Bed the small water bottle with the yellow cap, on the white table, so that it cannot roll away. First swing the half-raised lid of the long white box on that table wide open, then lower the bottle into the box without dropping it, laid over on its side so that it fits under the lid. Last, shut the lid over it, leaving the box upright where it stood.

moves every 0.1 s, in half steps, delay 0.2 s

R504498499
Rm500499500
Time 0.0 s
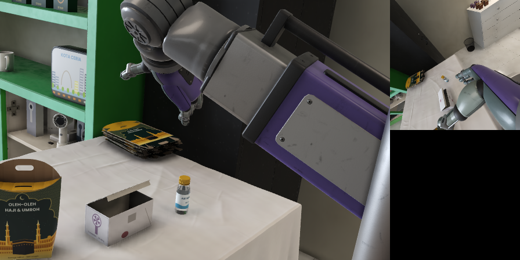C519 R491545426449551570585540533093t515490622i521603619m504605623r487605619l472601598e513521371

Ri498500500m500485501r500493502l500498501
Ri496500500m500461494r500464501l501481507
Ri495500500m501443477r501442485l504457503
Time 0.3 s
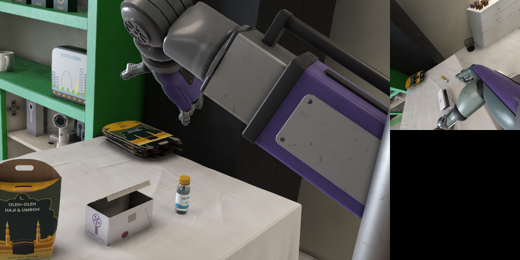C519 R491545426449551570586540533093t515490622i521603619m504601623r487604620l472601599e513521371

Rm502450466r503441464l509441481
Rm502472471r504464462l509453467
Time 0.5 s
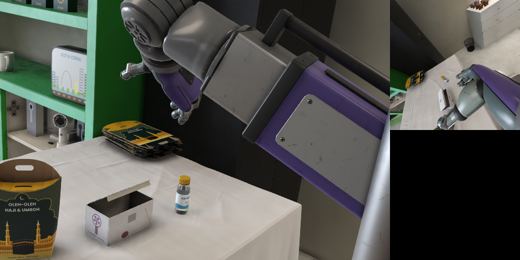C519 R491545426449551570586540533079t515490622i517603619m504564616r487568620l473580605e513521371

Rm501490485r503486473
Rm501498494r501498490
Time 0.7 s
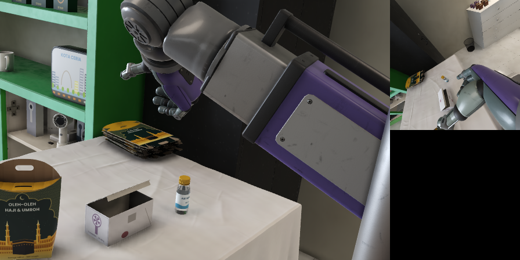C519 R491545426449551570586540533066t515490622i516603619m506539593r490535591l479539586e513521371

Rr500499495l502499495
R501502506500498500500t500503501i500497501r500499497l501499497
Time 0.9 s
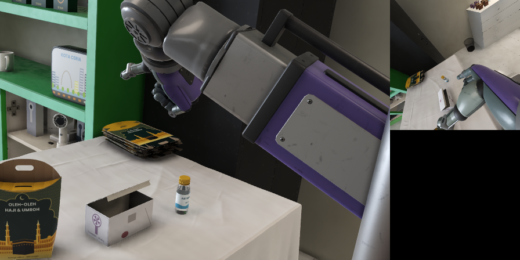C519 R491545426449551570586540533065t515490622i516603619m506537588r491533581l481533573e513521371

R498504516501494496500t500510502i500491503m500499497r500498496l501499497
R494512533501488492500t500503500i500498501m499500500r500499499l500500499
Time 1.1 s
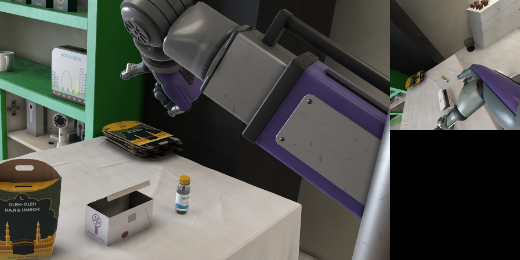C519 R490545426449551570585540533064t515491622i516603619m507537587r491532579l482533571e513522371

R491524550502482488500i500499500m500500501
R486538560504478483500t500512500i500487502m500499499r500500498l501500499
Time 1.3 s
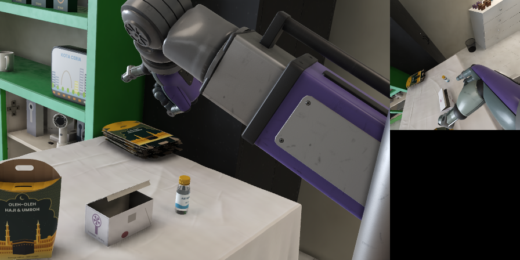C519 R489547430448552568585537537056t515496623i516597620m506536585r491531577l482532570e513523374

R485550567503476481500t500499499i499499500m500500501r500501500l501500501
R485560567501476482500t500500499i499499500r500500501
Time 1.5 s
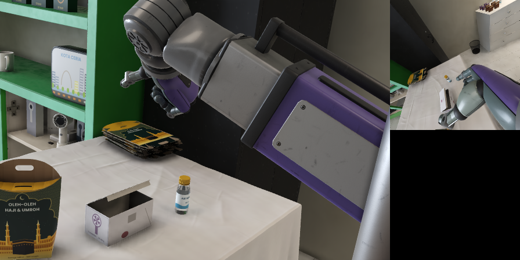C519 R488551436446555564584531544053t515497623i516595621m506536586r491531578l481532570e513526379

R487566566502476484500t500500499i500501500r500500501
R491572564504476483500t500506500i500495502
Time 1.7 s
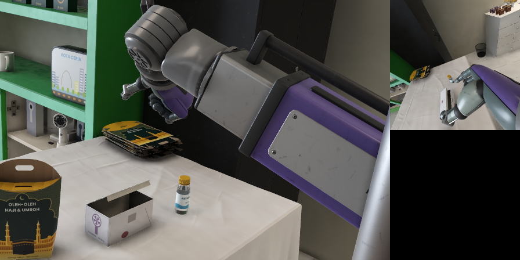C519 R485558443444558559582525552053t515498622i515594621m506536587r491532578l482532570e512532385

R494576561504476483500t500505500i500495501
R498578559502476484500t500506500i500493501
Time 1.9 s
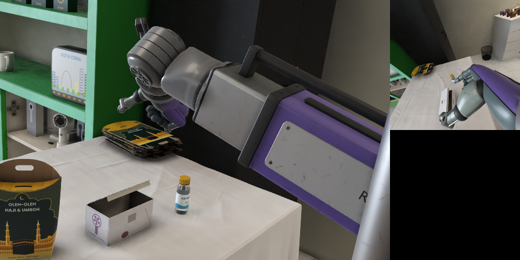C519 R484566450443561555578519559049t515501622i515592622m506536587r491532579l482532571e512538391

R502582556502478486500t500508500i500497501
R505584552502480486500t500510500i500496501
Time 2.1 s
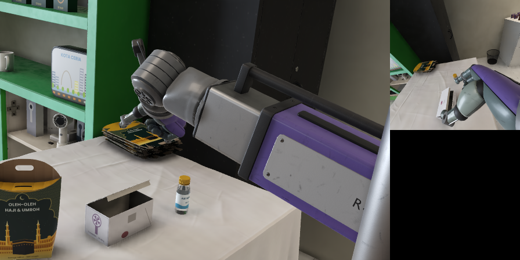C519 R483574457442564551574514566044t515504622i515588622m506536587r491532579l482532571e513545397

R509586547502480486500t500508500i500494501
R512586543502480486500i500486500m500499498r500499498l501500499
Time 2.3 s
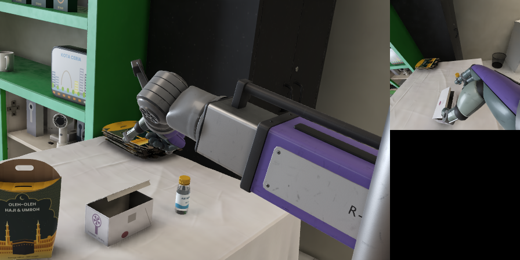C519 R483584463442567547569509572037t515510622i515586623m506536587r491532579l482532571e515553402

R514584541502480486500t501517498i502472498m500498496r500499496l501500497
R512568531502484488500t500495500i500502500m500501500r500500499l500501500
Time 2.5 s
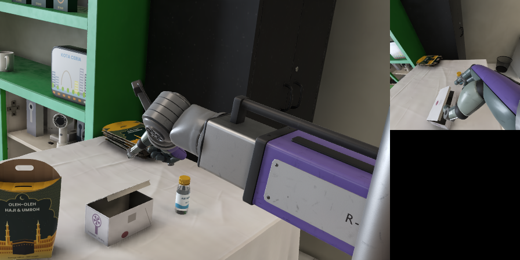C519 R484593467443570543564505577029t515514622i515580623m506536587r491531578l482532570e517560406

R511546521501490492500t500495500i499509500m500501502r500500501
R507526509t500495500i499509500m500501502
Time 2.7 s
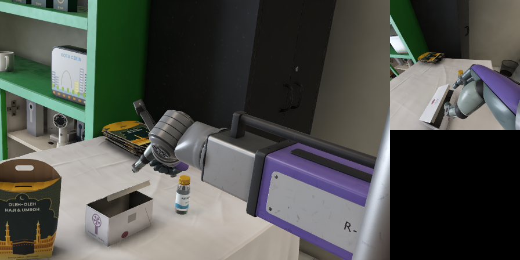C519 R485601471443572540559501581016t515521622i516567623m506535585r492531576l482532569e518567410

Rt500501500i499504500
hold
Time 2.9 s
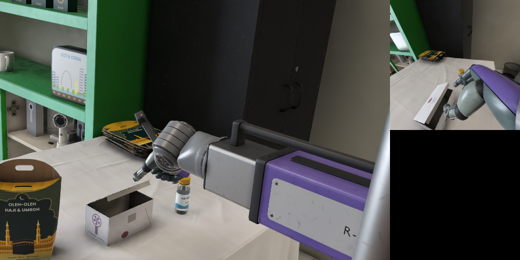C519 R486605472444573539557501582028t515514622i515578623m506536587r492531578l482533570e519569411

hold
hold
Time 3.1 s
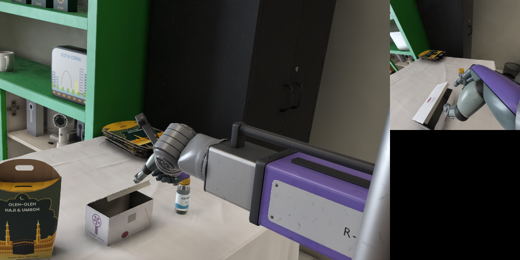C519 R486605472444573539557501582028t515515622i515580623m506536587r492531578l482533570e519569411

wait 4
R504498499
hold
R504496499
hold
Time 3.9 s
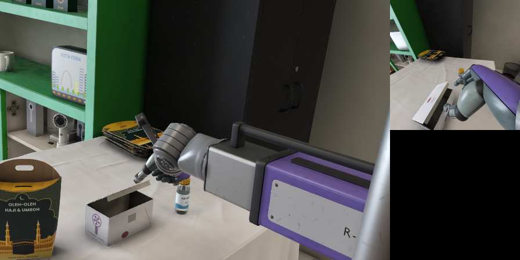C519 R486605472444573539557501582028t515515622i515580623m506536587r492531578l482533570e519569411

R502498500
hold
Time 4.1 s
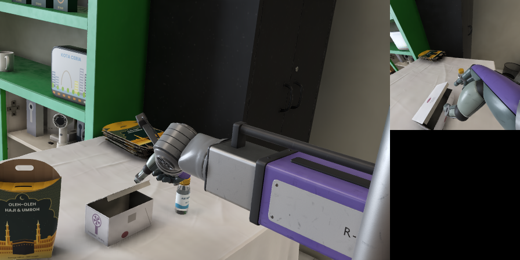C519 R486604472444573539557501582028t515515622i515580623m506536587r492531578l482533570e519569411

R500506502
R497516505
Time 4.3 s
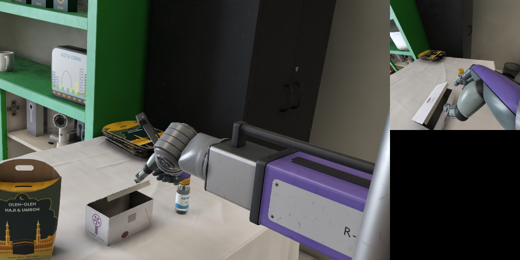C519 R486605472444573539557501582028t515515622i515580623m506536587r492531578l482533570e519569411

R489534510502502500500
R482554515502506500500
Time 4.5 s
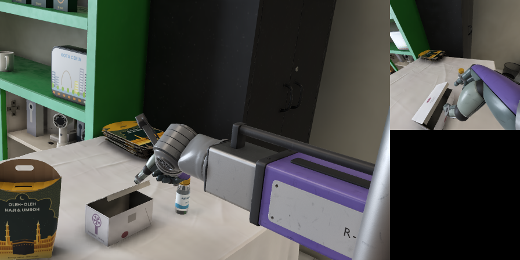C519 R486606473444573539557501582028t515515622i515580623m506536587r492531578l482533570e519571412

R476568517500508500500
R474572520500506500500
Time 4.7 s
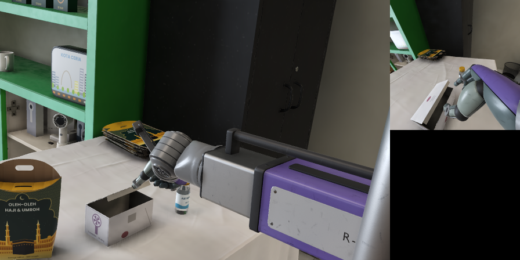C519 R484612474445573541559500581028t515515622i515580623m506536587r492531578l482533570e516576413

R473560524500504500500
R467540527
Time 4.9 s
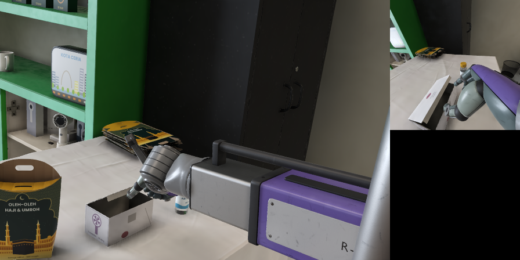C519 R481620477446573542561500579028t515515622i515580623m506536587r492531578l482533570e512583415

R467512525500502500500
R473486522
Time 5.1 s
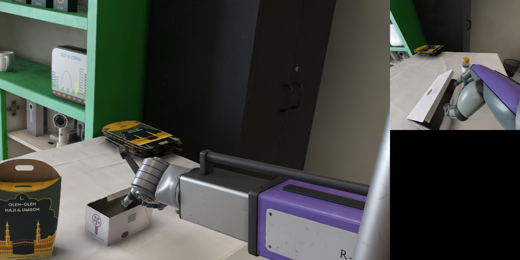C519 R477625480446573542562500579028t515515622i515580623m506536587r492531578l482533570e508587418

R478464519
R478454519
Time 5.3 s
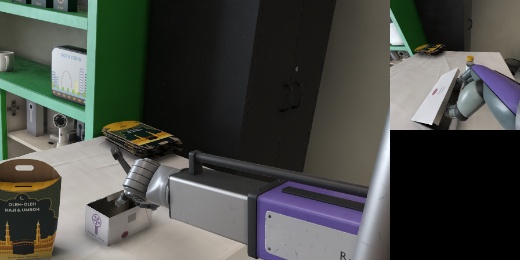C519 R474624482447573543562500578028t515515622i515580623m506536587r492531578l482533570e504586421

R473454522
R467462527
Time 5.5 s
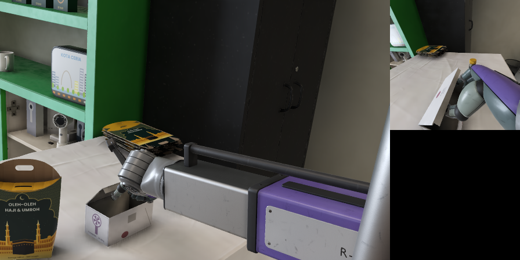C519 R471620485447573543562500578028t515515622i515580623m506536587r492531578l482533570e502582423

R462470532
R458478534
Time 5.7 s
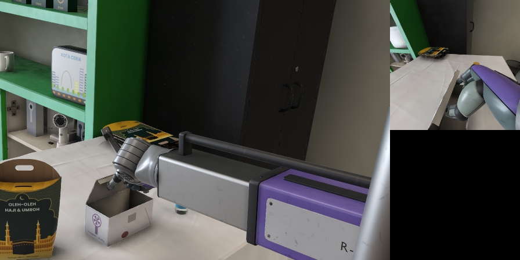C519 R468616487447573543562500578028t515515622i515580623m506536587r492531578l482533570e498579426

R456488534
R458500534
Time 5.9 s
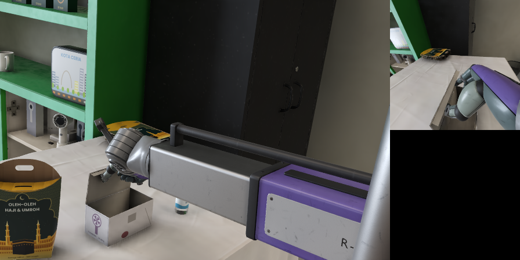C519 R463613491447573543562500578028t515515622i515580623m506536587r492531578l482533570e493577430

R464508531
R471512524
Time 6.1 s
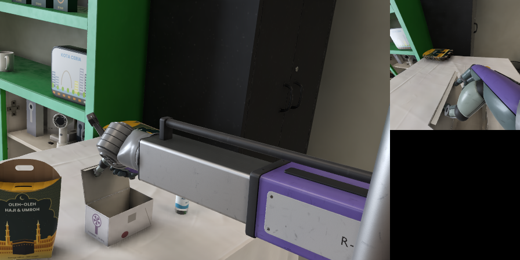C519 R458613495447573543562500578028t515515622i515580623m506536587r492531578l482533570e488577434

R480512517
R489508510
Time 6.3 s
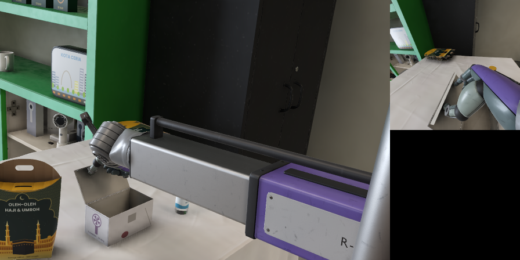C519 R454615498447573543562500578028t515515622i515580623m506536587r492531578l482533570e485578436

R497502505
R500500502
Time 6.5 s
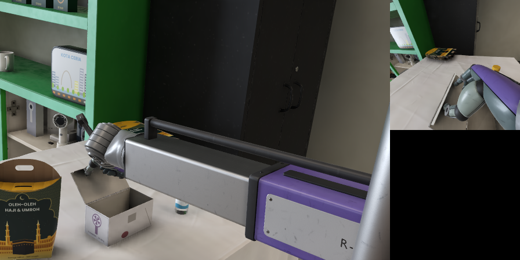C519 R453616499447573543562500578028t515515622i515580623m506536587r492531578l482533570e483580438

hold
R502498500
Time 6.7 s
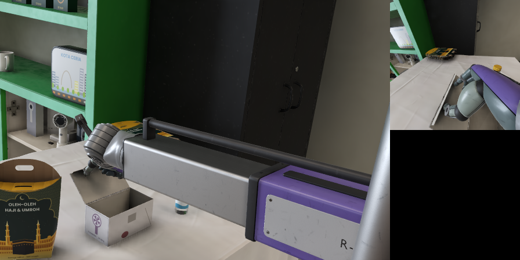C519 R452616499447573543562500578028t515515622i515580623m506536587r492531578l482533570e483580438

hold
R505492495
R513482490
